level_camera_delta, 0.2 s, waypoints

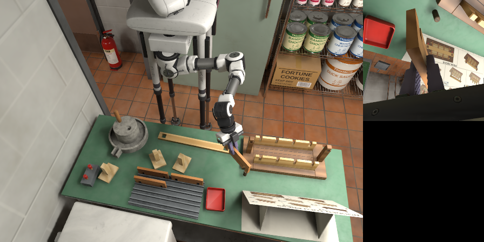R 169 1092 593, 25 90 -37, 84 -1 55, 11. Base. Camera 1321, -5 82 57, 100 6 0

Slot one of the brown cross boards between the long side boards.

R590480540501524500489 B499500500
